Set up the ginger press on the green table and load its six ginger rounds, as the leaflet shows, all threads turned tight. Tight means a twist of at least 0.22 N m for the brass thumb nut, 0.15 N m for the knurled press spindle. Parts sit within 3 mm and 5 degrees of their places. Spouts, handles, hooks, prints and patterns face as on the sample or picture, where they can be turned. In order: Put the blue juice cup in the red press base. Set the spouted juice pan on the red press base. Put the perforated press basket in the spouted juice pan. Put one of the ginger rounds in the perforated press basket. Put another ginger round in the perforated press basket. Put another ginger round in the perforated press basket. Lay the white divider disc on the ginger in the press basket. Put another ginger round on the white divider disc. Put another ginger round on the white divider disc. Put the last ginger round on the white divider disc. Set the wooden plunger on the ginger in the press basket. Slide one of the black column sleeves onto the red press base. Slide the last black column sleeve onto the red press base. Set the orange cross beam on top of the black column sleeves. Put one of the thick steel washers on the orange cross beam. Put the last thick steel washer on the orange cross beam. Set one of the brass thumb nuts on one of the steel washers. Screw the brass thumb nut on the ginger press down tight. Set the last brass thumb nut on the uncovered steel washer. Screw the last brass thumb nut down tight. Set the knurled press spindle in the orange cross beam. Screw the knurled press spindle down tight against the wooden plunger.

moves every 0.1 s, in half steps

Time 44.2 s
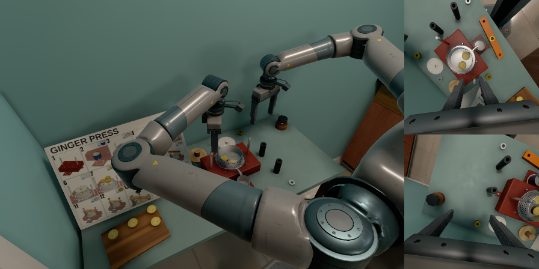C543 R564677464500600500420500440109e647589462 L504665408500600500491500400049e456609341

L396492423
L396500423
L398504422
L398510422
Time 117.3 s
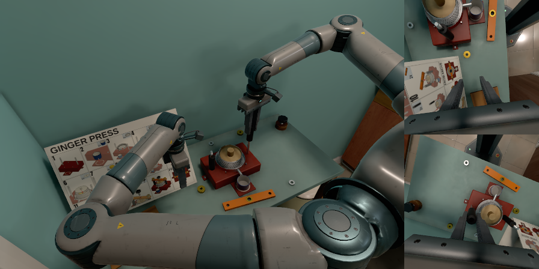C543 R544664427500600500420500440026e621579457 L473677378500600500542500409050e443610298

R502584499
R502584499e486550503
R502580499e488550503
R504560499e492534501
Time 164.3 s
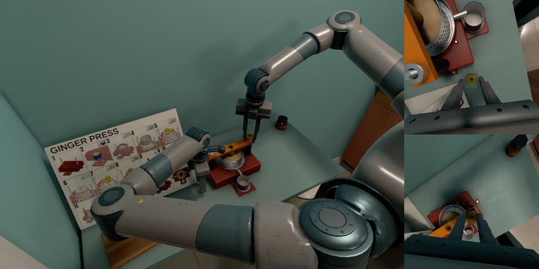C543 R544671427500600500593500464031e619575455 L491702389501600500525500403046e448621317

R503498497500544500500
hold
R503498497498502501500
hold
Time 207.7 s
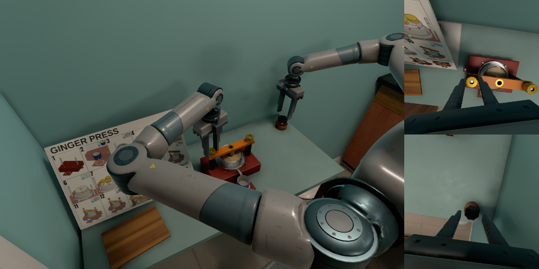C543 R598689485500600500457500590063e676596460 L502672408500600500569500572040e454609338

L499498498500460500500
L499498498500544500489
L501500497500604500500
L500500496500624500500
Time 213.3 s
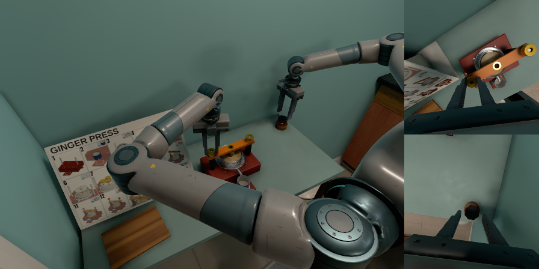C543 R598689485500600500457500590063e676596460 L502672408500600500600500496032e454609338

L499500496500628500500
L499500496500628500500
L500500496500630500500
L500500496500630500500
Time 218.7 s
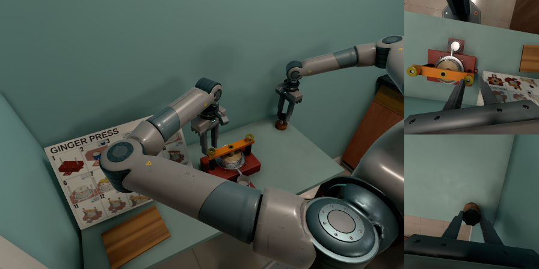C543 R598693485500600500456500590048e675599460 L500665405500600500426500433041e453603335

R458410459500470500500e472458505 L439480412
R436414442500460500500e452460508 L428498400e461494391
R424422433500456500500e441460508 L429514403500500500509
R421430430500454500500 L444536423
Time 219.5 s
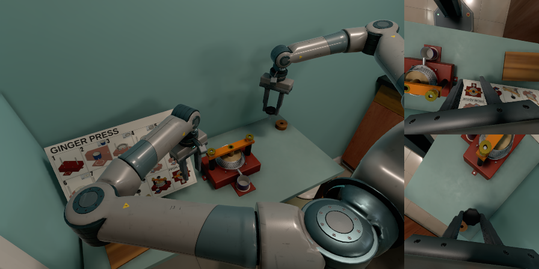C543 R571667463500600500417500555048e658585462 L483675383500600500426500433050e444606308

R418444423500454500500e412464496 L501516497
R414450420500454500500 L501504497
R413456421500454500500
R412466419500454500500
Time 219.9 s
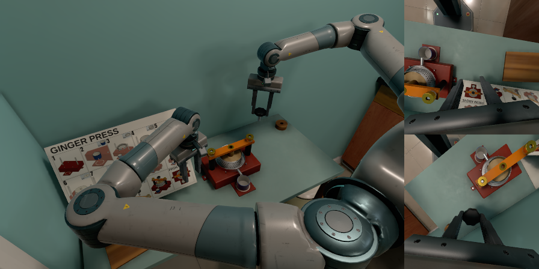C543 R555658450500600500404500529048e641579461 L483677383500600500426500433050e444607307

R410472420498454501500
R409480418498456501500
R407486418500456500500e392494472
R409490418501454502500e392498467
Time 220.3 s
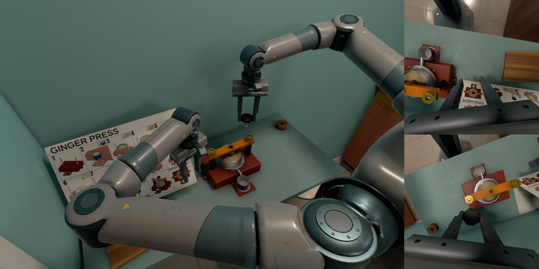C543 R538655435501600500400501501048e622578457 L483677383500600500426500433050e444607307

R412492419501454502500e397498463
R422500428501454502500
R435508440500456500500
R456522459498466501500
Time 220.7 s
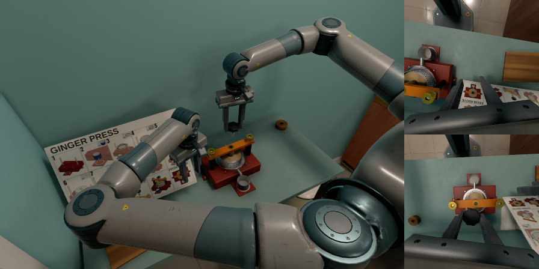C543 R524656423501600500404501473048e605578451 L483677383500600501426500433050e444607307

R476530477499478503500
R492526490499488503500
R501516497 L504498500
hold
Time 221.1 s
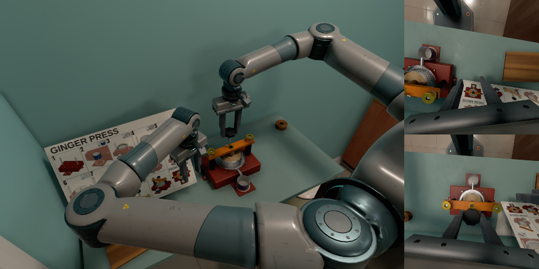C543 R521660421500600500406500466048e601581450 L483677383500600501426500433050e444607308

hold
hold
hold
hold
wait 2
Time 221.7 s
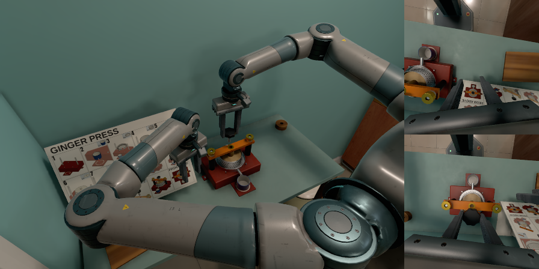C543 R521660421500600500406500466048e601582450 L483677383500600501426500433050e444607307

R506498500 L504498500
R507498501 L507496501
R507498501
hold
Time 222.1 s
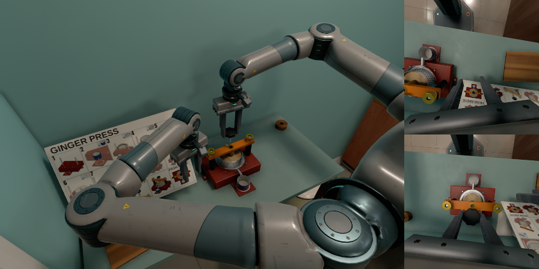C543 R522660422500600500406500466048e602582450 L483677383500600501426500433050e444607308

hold
hold
R509506484
R512514471
R512520471
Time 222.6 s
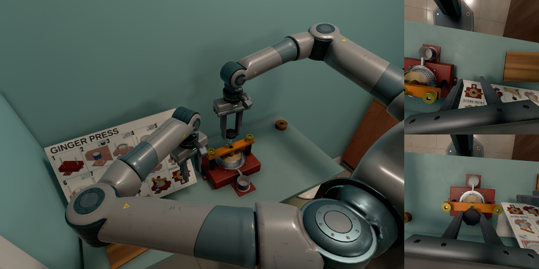C543 R522662419500600500406500466048e601582450 L483677384500600501426500433050e444607308

R509516484
R506514493
R504510499
R504508499
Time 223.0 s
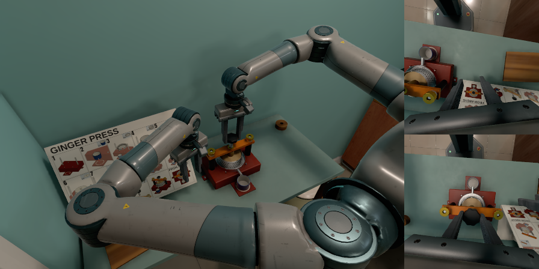C543 R523665417500600500406500466048e601584450 L483677383500600501426500433050e444607308

R502504499500508500500
R504502499500546500500
R504500499500588500500
R504498499500618500500e496484495
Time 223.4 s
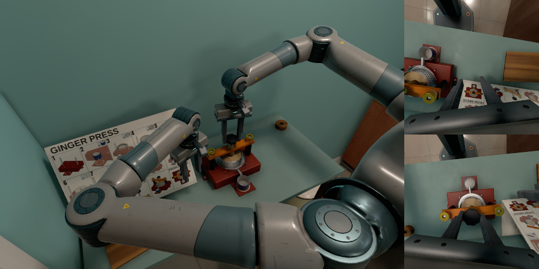C543 R523666417500600500401500490048e601584450 L483677383500600501426500433050e444607308

R504498499500628500500
R504498499500630500500
R504498499500630500500
R504498499500630500500
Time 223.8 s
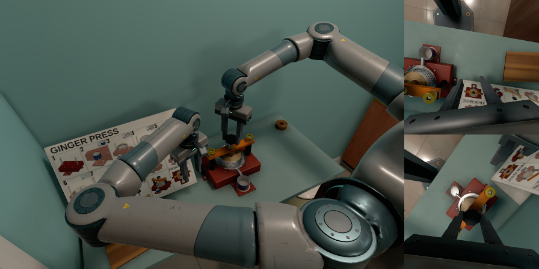C543 R523666417500600500424500564048e600581449 L483677384500600501426500433050e444607308

R504498499500630500500e493482492
R504498499500630500500
R504498499500632500500
R504498499500632500500
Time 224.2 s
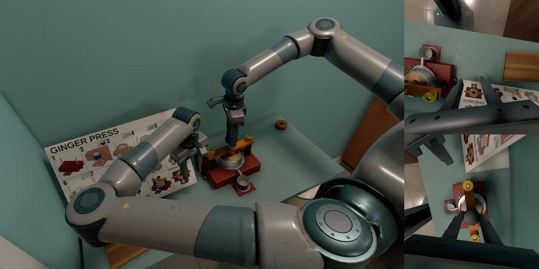C543 R523666417500600500495500600048e600577448 L483677384500600501426500433050e444607308

R504498499500632500500
R504498499500630500500e491476488
R504498499500630500500
R504496499500630500500
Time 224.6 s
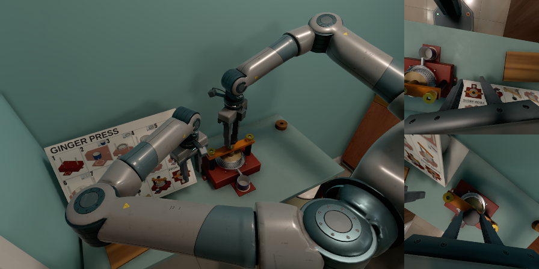C543 R523666418500600500569500572048e599573447 L484677384500600500426500433050e444607308

R504494499500630500500
R504494499500630500500
R504492499500632500500
R504490499500632500500e491468484
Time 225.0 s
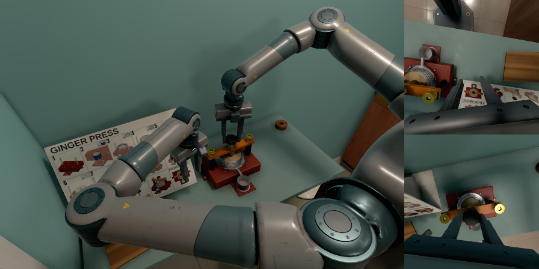C543 R523666418500600500600500499048e598568445 L483677384500600500426500433050e444607308

R504490499500624500500e493468483
R504488499500584500500e495476487
R504488499500542500500
hold
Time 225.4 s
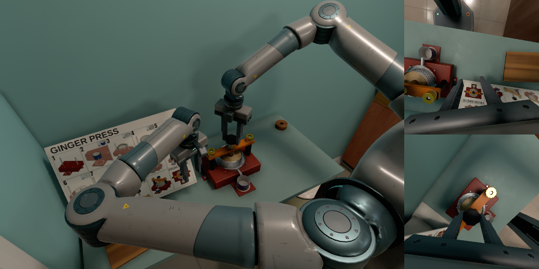C543 R523666417500600500584500445048e597564442 L483677384500600500426500433050e444607308

hold
hold
R504498499
hold
hold
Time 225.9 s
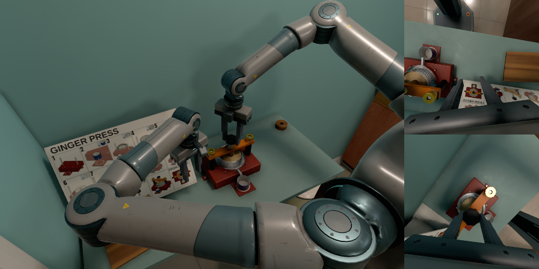C543 R523666417500600500583500444048e597564442 L484676383500600501426500433050e444607308

hold
hold
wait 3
R502498499500492500510
R504494499500454500508
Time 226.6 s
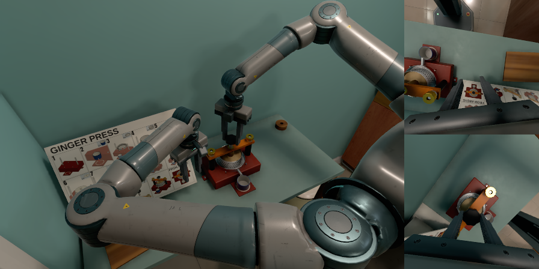C543 R523666417500600500584500445048e597564442 L483677383500600501426500433050e444607308

R504490499500412500500
R504490499500380500500
R504490499500370500500
R506494498500368500500
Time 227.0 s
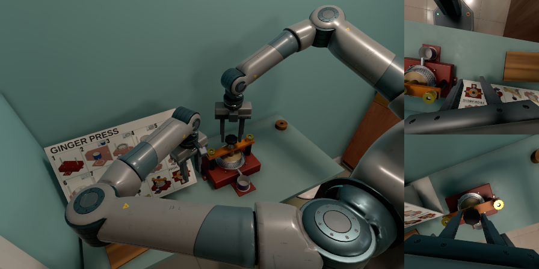C543 R523665417500600500600500506056e598568445 L483677384500600501426500433050e444607308

R506502500500368500500e503532512
R504502500500368500500
R503500501500368500500
R502500499500368500500
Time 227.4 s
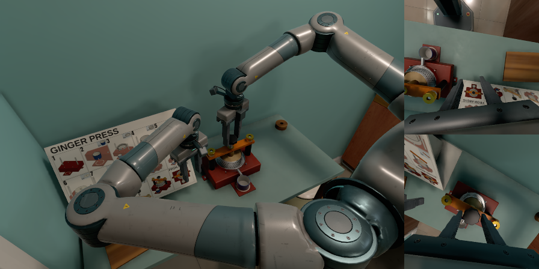C543 R523666417500600500564500577056e599573447 L483677383500600501426500433050e444607308

R504498499500368500500
R504498499500368500500
R504498499500368500500e500524506
R504498499500368500500
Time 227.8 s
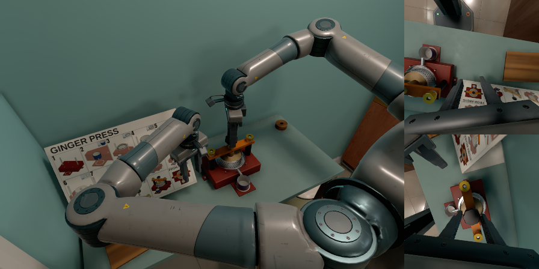C543 R523666417500600500486500599056e600578449 L484676383500600501426500433050e444607308

R504498499500368500500
R504500499500368500500
R503498501500368500500e499516503
R502498499500368500500
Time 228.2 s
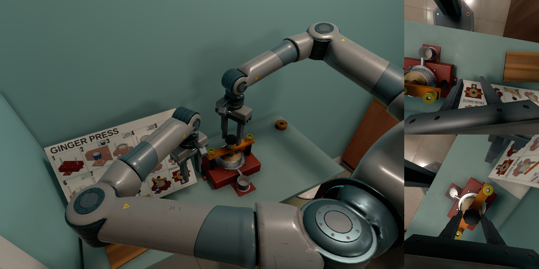C543 R523666417500600500418500557056e600581450 L483677383500600501426500433050e444607308

R502498499500366500500
R504498499500366500500
R504498500500368500500
R504498500500368500500
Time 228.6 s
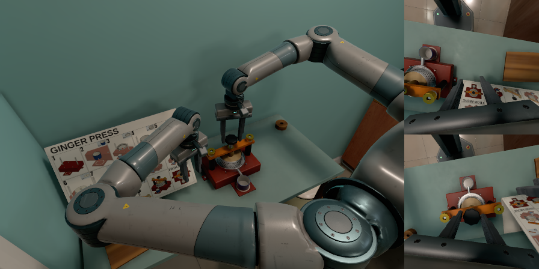C543 R523666418500600500403500478056e601584450 L483677383500600501426500433050e444607308

R504498499500384500500e496512500
R504498499500460500500
R504498499500546500491
R504498499500608500500
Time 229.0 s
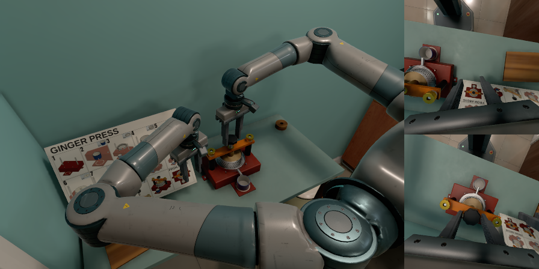C543 R523666417500600500415500447054e601585451 L483677384500600501426500433050e444607308

R502498499500628500500
R504498500500632500500e493486494 L504498500
R504498500500632500500
R504498500500634500500
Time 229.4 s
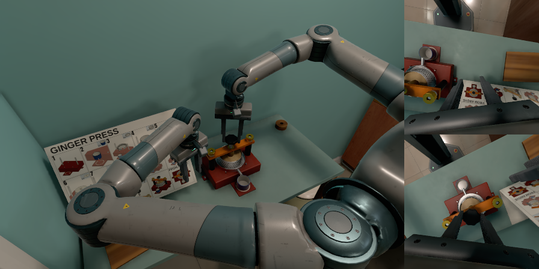C543 R523666417500600500403500524049e601583450 L484677384500600501426500433050e444608308

R504498500500634500500
R504498500500632500500e493480492
R504498500500632500500
R506498500500632500500
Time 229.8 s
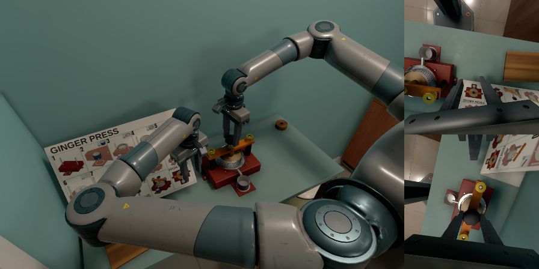C543 R523666417500600500453500588049e600579449 L484677384500600501426500433050e444607308

R506498500500634500500
R506498500499634498500
R506498500499632498500
R506498498500632500500e492480490
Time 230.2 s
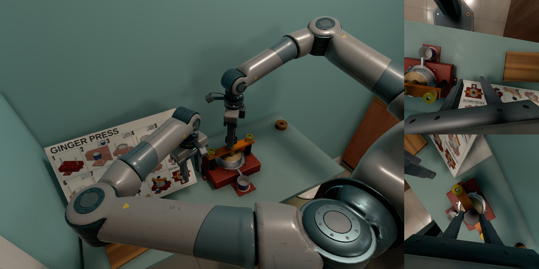C543 R523666418500600500533500594049e600576448 L483677384500600501426500433050e444607308

R506498498500632500500
R506498498500634500500
R506498498500632500500e490474487
R506498498500632500500
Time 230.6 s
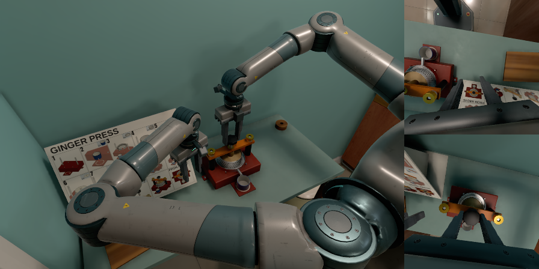C543 R523666418500600500592500539049e599571446 L484677384500600501426500433050e444607308

R506498498500632500500
R506498498500634500500
R506498498500626500500
R504498499500586500500
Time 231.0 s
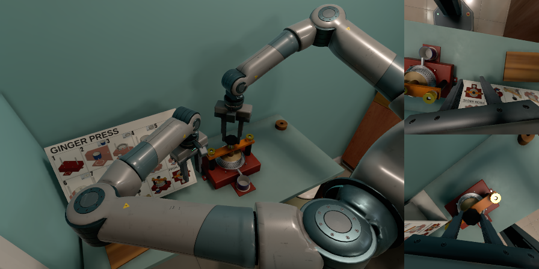C543 R523666418500600500591500459049e598566444 L484677384500600500426500433050e444607308

R504496499500542500500
hold
hold
hold
hold
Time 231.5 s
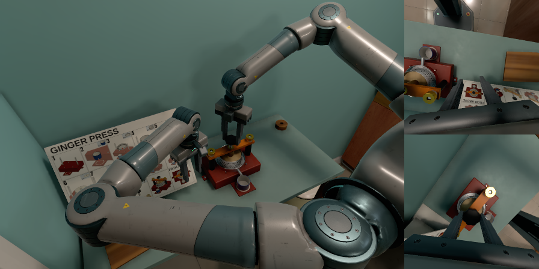C543 R523666418500600500582500443049e598565443 L484677384500600501426500433050e444607308

hold
R503496497
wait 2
R503494497500454500508
R503494497500408500500
R503496497500376500500e503528512
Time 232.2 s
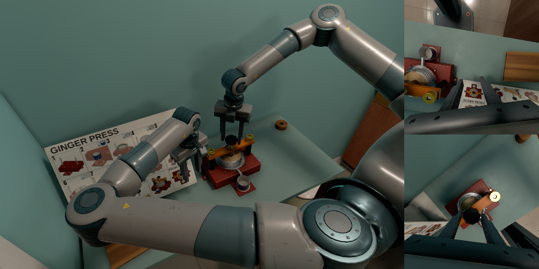C543 R523666417500600500597500474057e598566444 L484677384500600501426500433050e444607308

R504500500500368500500
R503500503500368500500
R503498501500368500500
R503498501500368500500
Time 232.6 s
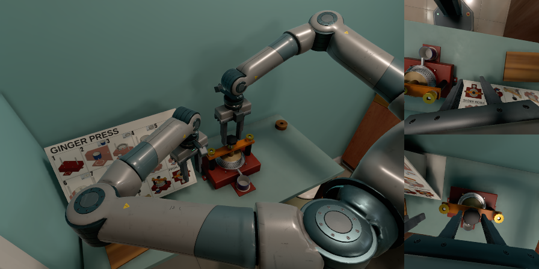C543 R523666417500600500584500554057e599572446 L484677384500600501426500433050e444607308

R504498499500366500500
R504500499500366500500
R504498499500366500500e500524506
R504498499500368500500
